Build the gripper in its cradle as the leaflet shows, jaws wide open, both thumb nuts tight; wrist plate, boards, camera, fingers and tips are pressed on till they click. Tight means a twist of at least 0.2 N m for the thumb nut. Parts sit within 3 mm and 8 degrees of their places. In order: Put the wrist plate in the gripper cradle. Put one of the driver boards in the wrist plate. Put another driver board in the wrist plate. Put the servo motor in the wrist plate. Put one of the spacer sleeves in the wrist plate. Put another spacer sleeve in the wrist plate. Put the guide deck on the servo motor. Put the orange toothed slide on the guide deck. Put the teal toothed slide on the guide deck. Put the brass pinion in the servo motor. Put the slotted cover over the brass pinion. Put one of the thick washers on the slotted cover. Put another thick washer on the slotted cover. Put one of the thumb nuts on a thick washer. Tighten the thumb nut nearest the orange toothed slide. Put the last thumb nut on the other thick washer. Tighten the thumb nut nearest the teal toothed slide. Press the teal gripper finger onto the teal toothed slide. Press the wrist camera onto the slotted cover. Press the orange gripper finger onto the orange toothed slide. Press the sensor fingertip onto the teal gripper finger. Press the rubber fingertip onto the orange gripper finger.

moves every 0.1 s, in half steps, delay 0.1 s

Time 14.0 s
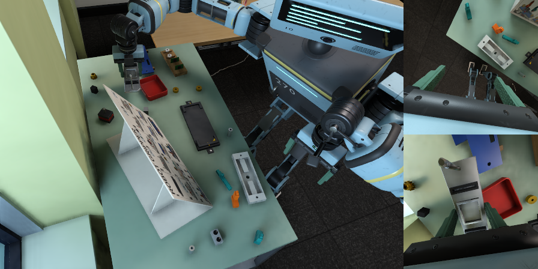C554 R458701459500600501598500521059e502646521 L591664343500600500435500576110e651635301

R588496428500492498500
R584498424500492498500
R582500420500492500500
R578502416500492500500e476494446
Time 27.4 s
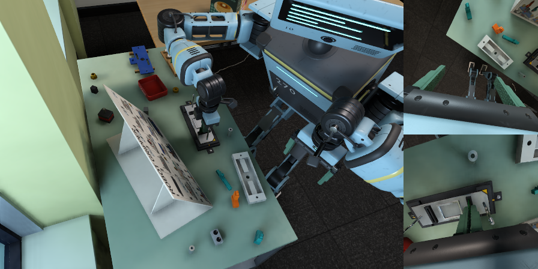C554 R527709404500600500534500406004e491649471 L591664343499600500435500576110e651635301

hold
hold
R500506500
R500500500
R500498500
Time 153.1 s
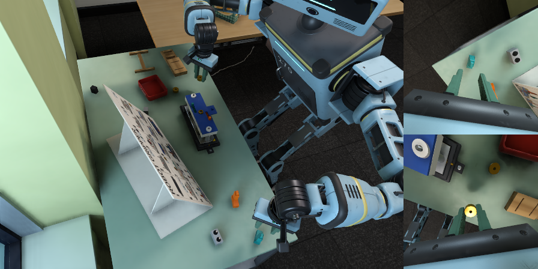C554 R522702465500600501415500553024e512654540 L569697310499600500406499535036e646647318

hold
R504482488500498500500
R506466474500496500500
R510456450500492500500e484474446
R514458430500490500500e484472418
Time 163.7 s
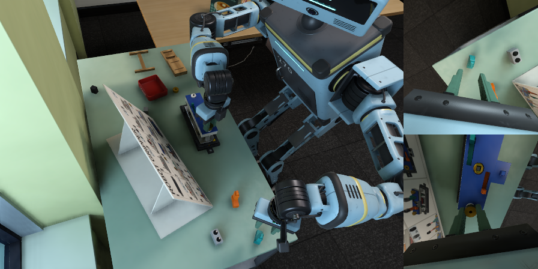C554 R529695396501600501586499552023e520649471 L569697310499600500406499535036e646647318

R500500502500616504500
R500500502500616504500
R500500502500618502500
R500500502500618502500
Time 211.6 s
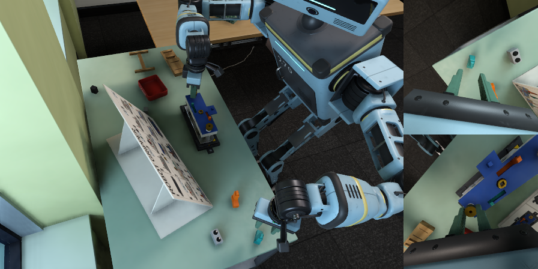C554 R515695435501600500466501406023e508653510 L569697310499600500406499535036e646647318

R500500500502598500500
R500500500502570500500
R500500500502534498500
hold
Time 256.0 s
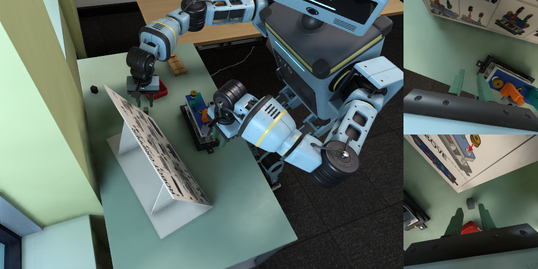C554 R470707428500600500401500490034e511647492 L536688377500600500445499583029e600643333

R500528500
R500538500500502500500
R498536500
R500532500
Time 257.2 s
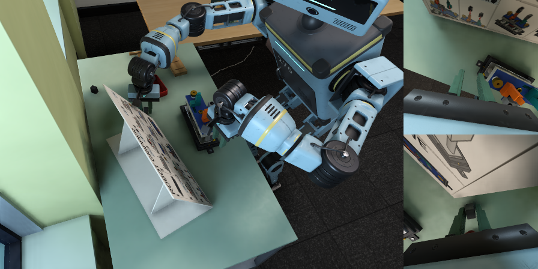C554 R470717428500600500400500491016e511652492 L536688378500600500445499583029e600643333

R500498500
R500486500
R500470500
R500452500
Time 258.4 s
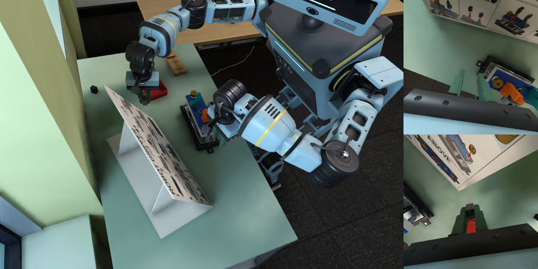C554 R470702428500600500400500491016e511645493 L536688378500600500445499583029e600643333

R526472494500470500500
R540466492500450500500
R550466494502436500500
R554466496502428500500
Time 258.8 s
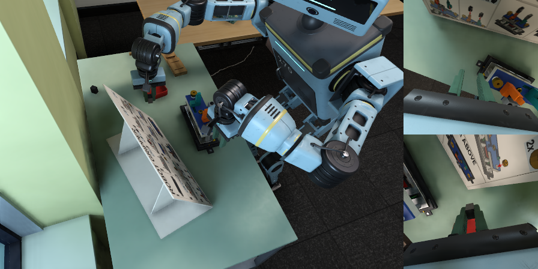C554 R477695426499600500409500458016e510641496 L536688378500600500445499583029e600643333

R554468496502428498500
R554466498500428498500e498478512
R554464498500426498500
R558464500500428500500
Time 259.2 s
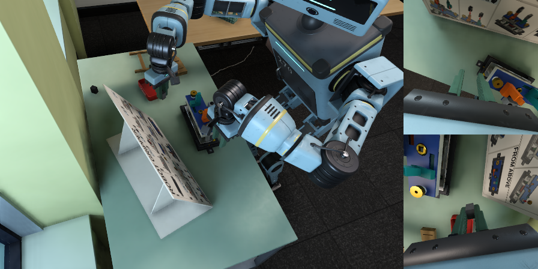C554 R489688426500600500445500417016e510637499 L536688378500600500445499583029e600643333

R562464500500428500500
R568462500502428498500
R574462500502428498500
R580468500500430498500
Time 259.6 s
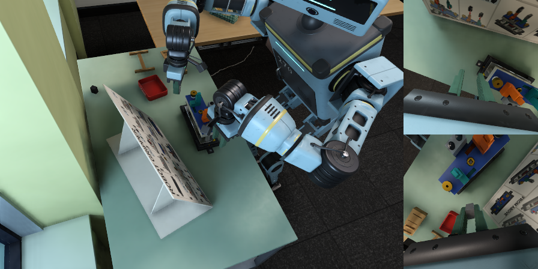C554 R504680425500600501496501400016e510634501 L536688378500600500445499583029e600643333

R582476500500436498500
R568492500500454500500
R546506498500470500500
R522508500
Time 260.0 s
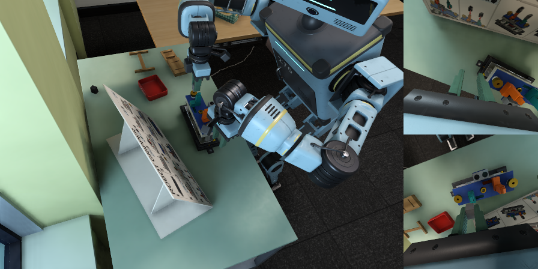C554 R517677425500600500530500405016e510632501 L536688378500600500445499583029e600643333

R508504500500496498500
hold
hold
R498508500502502498500
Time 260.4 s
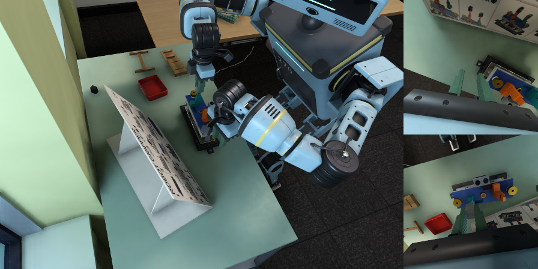C554 R519678425501600500534500406016e510633500 L536688378500600500445499583029e600643333

R498514498
R498516498502500498500
R500512500
R500512500
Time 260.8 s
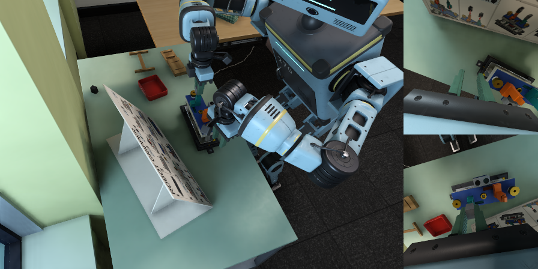C554 R519680425502600502534501406016e510635500 L536688378500600500445499583029e600643333

R500518500
R500524500
R500530502
hold
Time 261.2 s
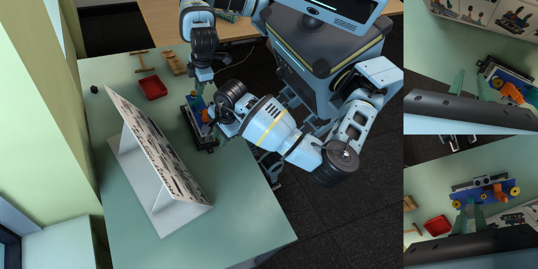C554 R519680425502600501534500406016e510635500 L537688378500600500445499583029e600643333

R500532502
Re498508504
hold
hold
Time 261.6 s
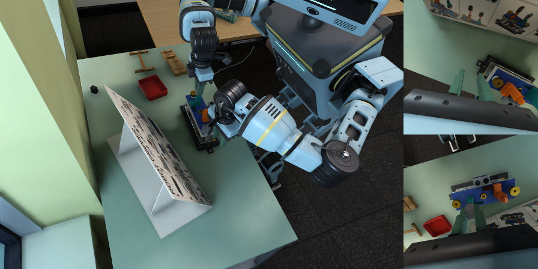C554 R519681425502600501534500406016e510634500 L537688378500600500445499583029e600644333

R500518502
R500504502
R500490502
R500478502
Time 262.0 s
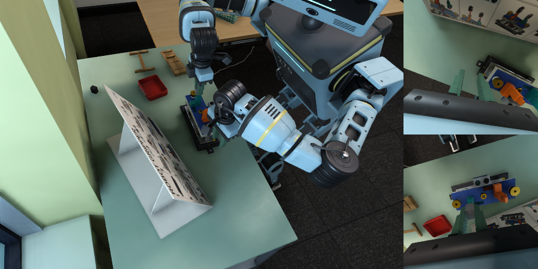C554 R519680425502600502534501406016e510634500 L536689377500600500445500583029e600644333

R502480500
hold
R498498498
R498498500
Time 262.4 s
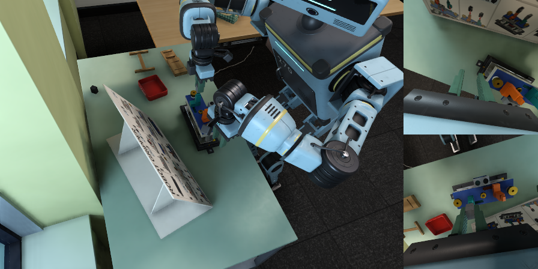C554 R519678425502600502534501406016e510633500 L536688378500600500445499583029e600643333

hold
hold
R500508500498500502500
R498516500498500504500
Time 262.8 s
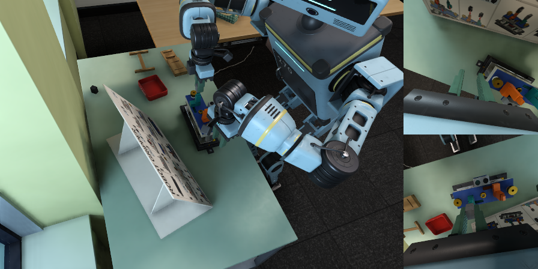C554 R519677425502600501534501406016e511633500 L536688378500600500445499583029e600643333

R498518500
R500514500
R500514500
R500516500
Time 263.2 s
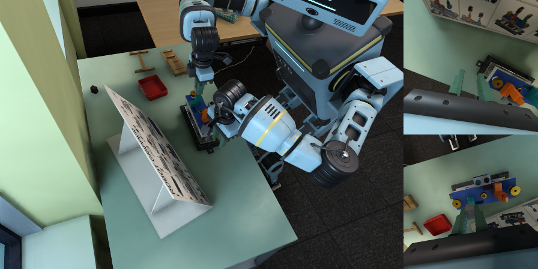C554 R519681425500600501534501406016e510634500 L536688378500600500445499583029e600644333

R500518500
R500520500
R500518500
hold
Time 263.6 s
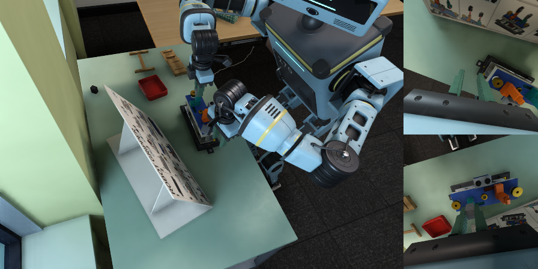C554 R519683425500600500534500406016e510636500 L536688378500600500445499583029e600644333

R498512500500500500500
hold
R498510500
R500504500
R500498500
hold
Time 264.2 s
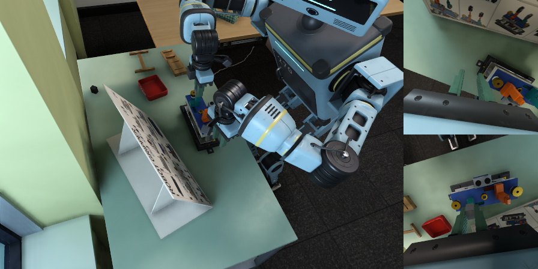C554 R519683425500600500534500406016e510636501 L536688378500600500445499583029e600644333

R500498500
hold
hold
R500498500500500500515
R500498500500500500512
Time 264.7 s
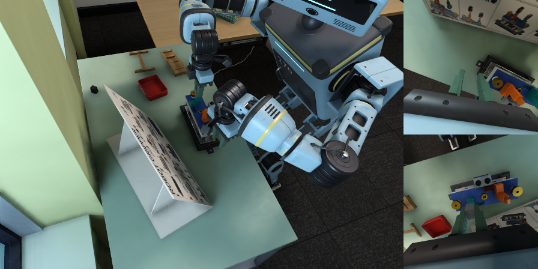C554 R519683425500600500534500406016e510635500 L536688378500600500445499583029e600644333

hold
hold
R500490500
R500470500
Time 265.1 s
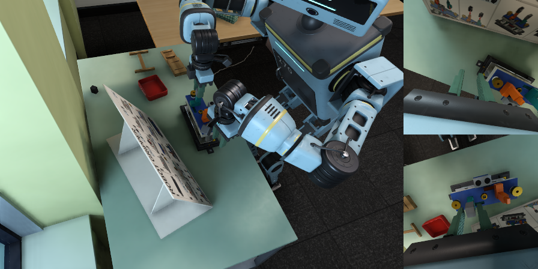C554 R519682425500600501534500406028e510635500 L536688378500600500445499583029e600644333

R502456506
R504452520
R508456544
R512462570
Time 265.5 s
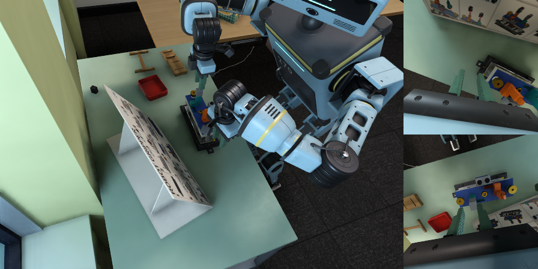C554 R519673428500600500534500406028e510631502 L536688377500600500445499583029e600644333

R514468588
R514476596e502486588
R516480598
R516484598
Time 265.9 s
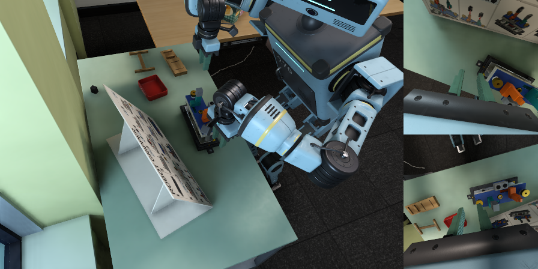C554 R523666450500600500534500406028e511628523 L536689378500600500445499583029e600644333

R516488598
R514492596
R512500582
R510508560
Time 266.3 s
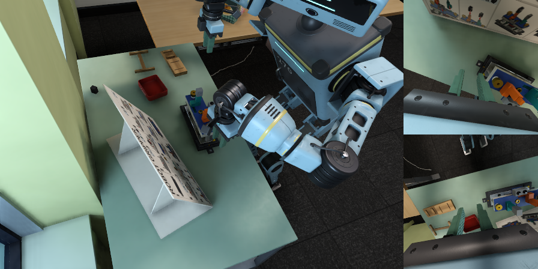C554 R526664467499600500534500406028e513629538 L536688378500600500445499583029e600644333

R506512536
hold
R500502502500500500500
R500500500
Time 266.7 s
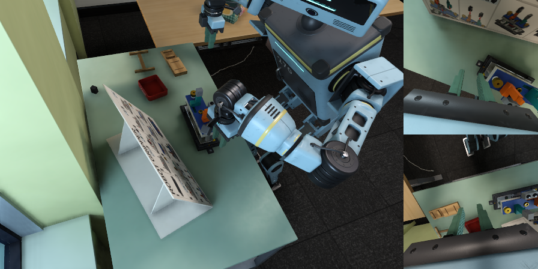C554 R527666474500600500534500406028e516631547 L536688378500600500445499583029e600644333

hold
B501500504
B505499516
B509497532
B514496548
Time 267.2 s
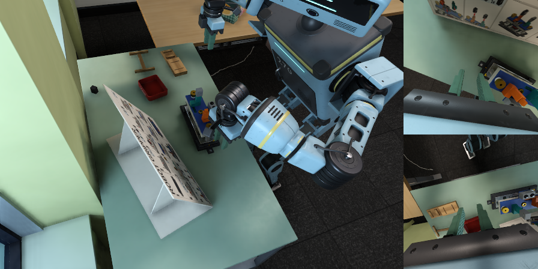C554 R526666469499600500538500408028e510631541 L539688373500600500441500581029e604644331

B517495559
B519495566
B519495567
B518495564
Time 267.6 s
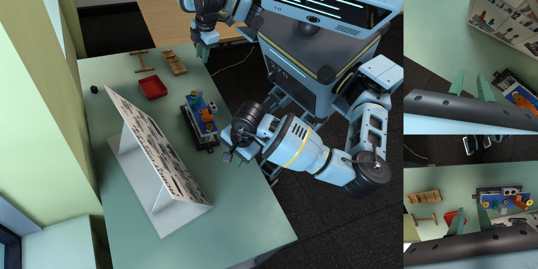C554 R519666445500600500555500416028e491631513 L550688354500600500427499568029e622644326

B516495556
B513496543
B508498528
B503499512
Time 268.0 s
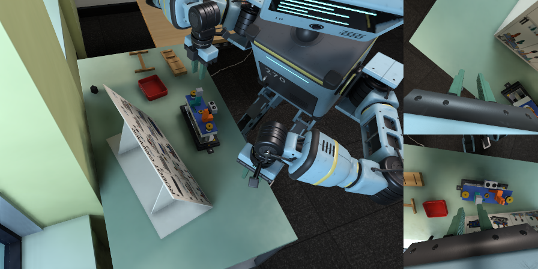C554 R517666428500600500566500425028e480631492 L560689342500600500418499558029e636644324

hold
hold
hold
hold
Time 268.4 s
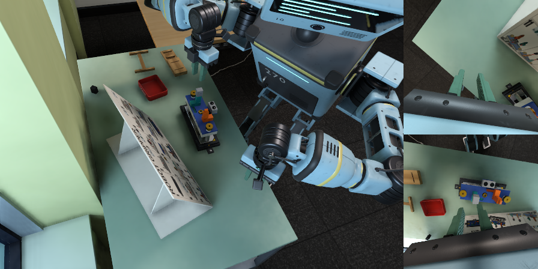C554 R517666428500600500566500425028e480631492 L561688342500600500418499557029e636644324

hold
hold
R480500504498514500512
R456500510498530500500
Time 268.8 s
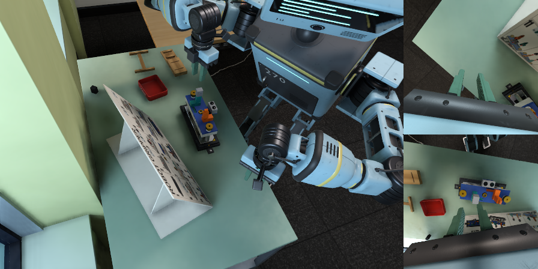C554 R516666428500600499563500422032e480632493 L561688342500600500418499557029e636644324

R430512518496548500500
R412524522496562500500
R402532526496570500500
R402534526494574500500
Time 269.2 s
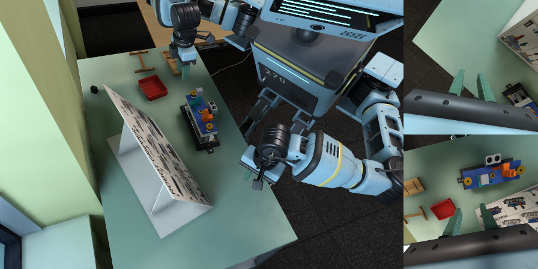C554 R498670433499600497525497403040e480637506 L561688342499600500418499557029e636644324

R402536528492574500500
R402538528494574498500
R402540528494576498500e514514542
R404540526492576498500
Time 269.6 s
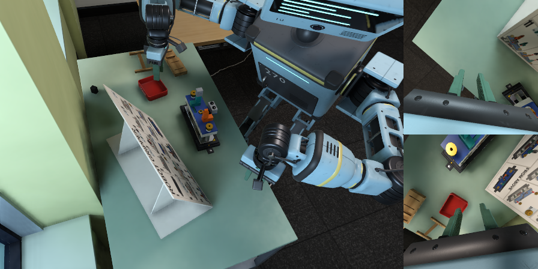C554 R477679440498600494469493405040e483642517 L561688342499600500418499557029e636644324

R404538524492574496500
R402538524492574496500
R402538524492574496500
R402540522492574494500
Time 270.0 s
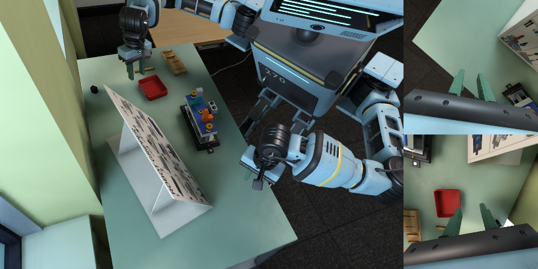C554 R456687446496599490423490437040e485645522 L561688342499600500418499557029e636644324

R402540520492572494500
R402540516492572494500
R400540512490570492500e490500476
R400540510490568492500e486502462
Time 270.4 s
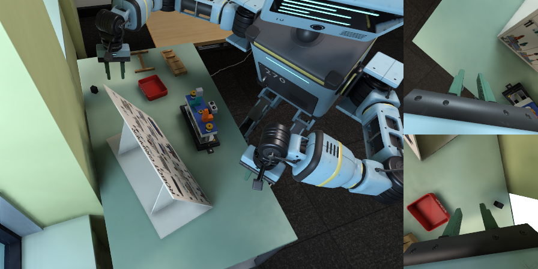C554 R435696450495599486401493487040e483647519 L561688342500600500418500557029e636644324

R402536508492566494500
R410538504492560494500
R430534498494544496500
R452526496496528496500
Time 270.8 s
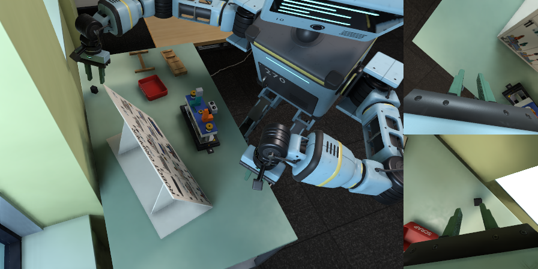C554 R416704452494598484405499530040e480649508 L561688342500600500418500557029e636644324

R476514496496514498500
R492504496498504502500
hold
hold
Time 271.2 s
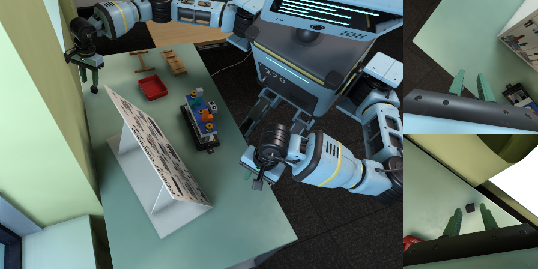C554 R413706452493598483407500536040e480650505 L561688342500600500418500557029e636644324

R504514502
R508530504
R508538506
R504538502
